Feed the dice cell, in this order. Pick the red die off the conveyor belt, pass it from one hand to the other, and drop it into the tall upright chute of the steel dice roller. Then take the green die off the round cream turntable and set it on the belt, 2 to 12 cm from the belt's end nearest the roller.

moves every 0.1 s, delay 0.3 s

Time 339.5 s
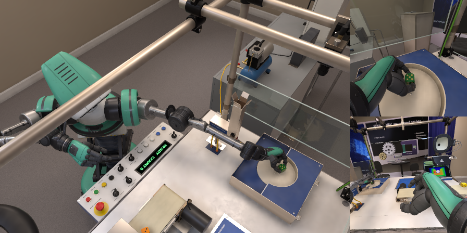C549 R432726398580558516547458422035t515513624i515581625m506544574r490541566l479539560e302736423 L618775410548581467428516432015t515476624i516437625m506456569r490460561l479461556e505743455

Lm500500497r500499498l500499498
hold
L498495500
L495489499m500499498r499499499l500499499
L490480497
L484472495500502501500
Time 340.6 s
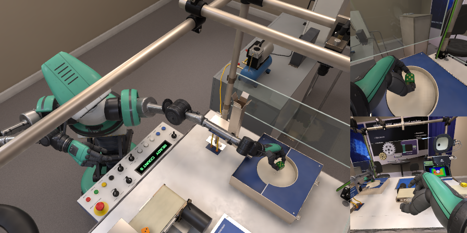C549 R432726398580558516547458422035t515513624i515581625m506544574r490541566l479539560e302736423 L610763406546581464425514436015t515476624i516436625m507455563r490458556l478458551e499726460

L463497484498519502500e501485538
L463497483498519502500e506493538
L463496483498518503500e509500536
L463496484498518503500e512507533
L463496484497519502500e512510529
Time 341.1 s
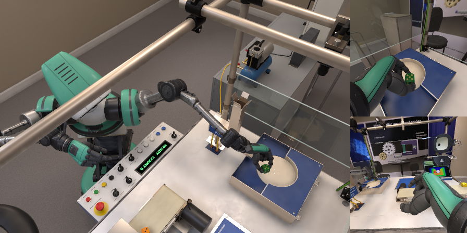C549 R432726398580558516547458422035t515513624i515581625m506544574r490541566l479539560e302736423 L590758398531581449408511462015t515476624i516436625m507455563r490458556l478458551e498714480

L464497484497519502500
L464497483498518502500
L464496483498518502500
L464496484498519503500
L463496484498519502500
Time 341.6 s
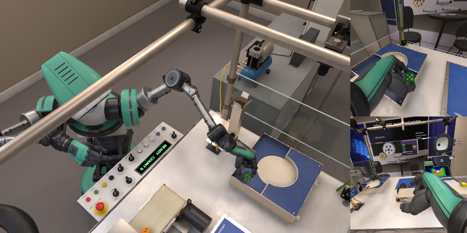C549 R432726398580558516547458422035t515513624i515581625m506544574r490541566l479539560e302736423 L569756388509579439400507495015t515476624i516436625m507455563r490458556l478458551e502717494

L462497484498518501500e506509506
L459497485498517501500e505507505
L455496486499517500500e505507504
L453496487500517498500e503505502
L451497488500517497500e502503500
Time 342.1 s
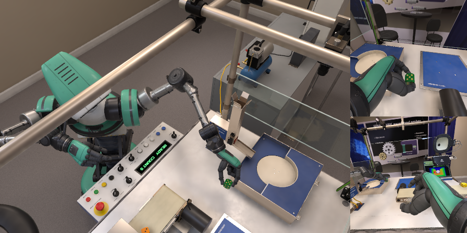C549 R432726398580558516547458422035t515513624i515581625m506544574r490541566l479539560e302736423 L547754379485577438404505528015t515476624i516436625m507455563r490458556l478458551e506722498

L450496489500517497500e501502499
R500499500 L449495489500517496500
L449496488500516496500
L450497488499516497500
L451498489500516497500
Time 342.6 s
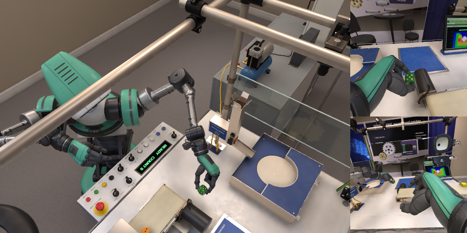C549 R432726398580558516547458422035t515513624i515581625m506544574r490541566l479539560e302736422 L520752372471578445418509557015t515476624i516436625m507455563r490458556l478458551e506723498

L453499489500516497500e498497487
L461504491500513498500
L471511494500509498500
L483517497499506499500
L493520499
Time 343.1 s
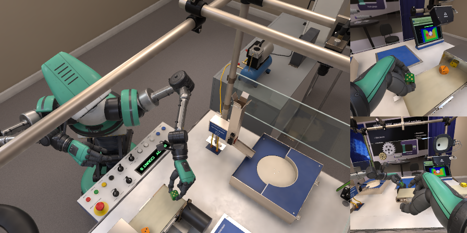C549 R432726398580558516547458422035t515513624i515581625m506544574r490541566l479539560e302736422 L493751366461581455439514578015t515476624i516436625m507455563r490458556l478458551e506722491

L498519500
L500514500
L499509500
L500505500
hold
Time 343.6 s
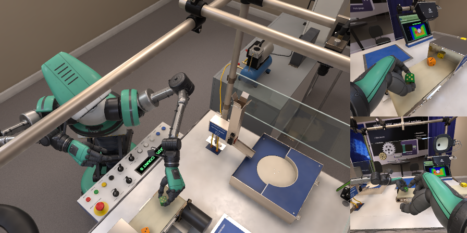C549 R432726398580558516547458422035t515513624i515581625m506544574r490541566l479539560e302736422 L487761365459581457445516582015t515476624i516436625m507455563r490458556l478458551e506723490

L501500501
hold
hold
Lt502488497i501510497r500499500
Lt501495499i501504499
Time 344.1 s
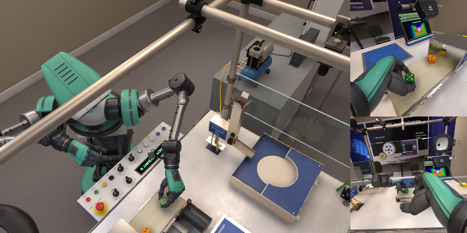C549 R432726398580558516547458422035t515513624i515581625m506544574r490541566l479539560e302736422 L487763365459581457445516582015t515476624i516436625m507455563r490458556l478458551e507723490

Lt500501500i500499500r500501500
Lt499501500i500499500r500501500
Lt499502500i500499500
Lt499502500i500498500
Lt500504500i500495500m500500501
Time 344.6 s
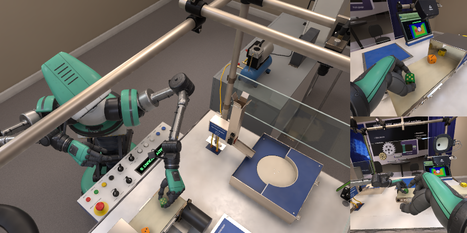C549 R432726398580558516547458422035t515513624i515581625m506544574r490541566l479539560e302736422 L487763365459581457445516582018t516477624i516435625m507455563r490458556l478458551e507723490

Lt500507500i500490500m500501505r500502503l500501501
Lt500504500i500491500m500501506r500501506l501502505
Lm500500506r500501505l500502504
Lm500500506l501501506
Lm500500505r500500502
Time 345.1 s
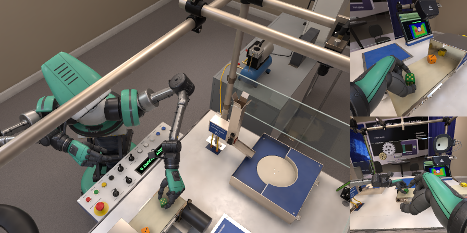C549 R432726398580558516547458422035t515513624i515581625m506544574r490541566l479539560e302736422 L487763365459581457445516582027t515483624i516427625m507456566r490460558l478459551e507723490

Lt500501500i499498500r500500502l501501504
L500496501t500504500i499495500r500500502l500500502
L501492502m500500501r500500502l500500501
L502483505r500500502
L504475508r500500502
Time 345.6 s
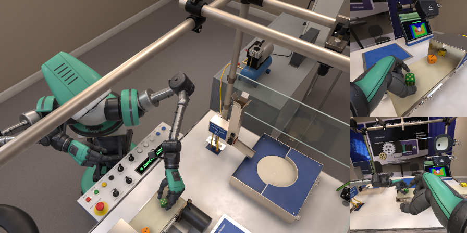C549 R432726398580558516547458422035t515513624i515581625m506544574r490541566l479539560e302736422 L487763365459581457445516582030t515484624i515422625m507456573r490460563l479461559e507723490

L505467511t500506500i500494500
L505462514t500509500i500491500
L505462514t500508500e498497509
L503467512
L502476508
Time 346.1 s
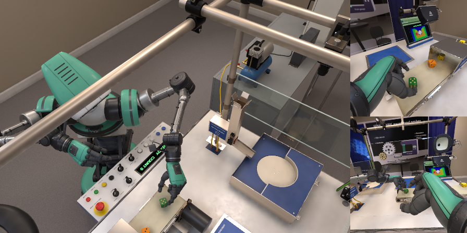C549 R432726398580558516547458422035t515513624i515581625m506544574r490541566l479539560e302736422 L488750369459581457445516582040t515490624i515415625m507456574r490460566l479461559e508725494

L502485505
L501493503
hold
hold
hold
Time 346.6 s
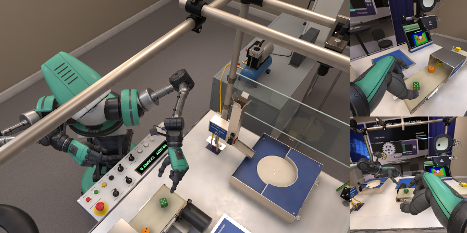C549 R432726398580558516547458422035t515513624i515581625m506544574r490541566l479539560e302736422 L490736374459581457445516582049t515497624i515410625m507456574r490460566l479461559e507724497

hold
L500499500
hold
hold
hold
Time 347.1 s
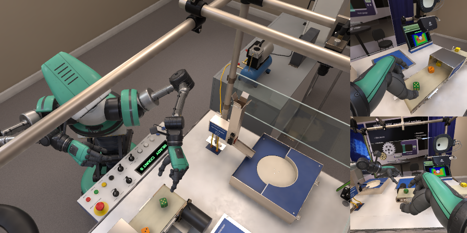C549 R432726398580558516547458422035t515513624i515581625m506544574r490541566l479539560e302736422 L490736374459581457445516582049t515497624i515410625m507456574r490460566l479461559e507724497

hold
hold
hold
hold
hold
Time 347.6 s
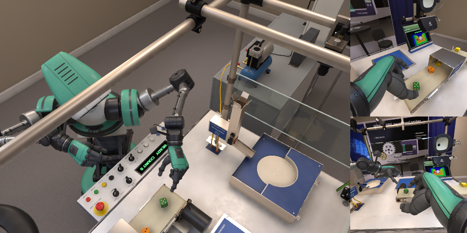C549 R432726398580558516547458422035t515513624i515581625m506544574r490541566l479539560e302736422 L490736374459581457445516582049t515497624i515410625m507456574r490460566l479461559e507724497

done
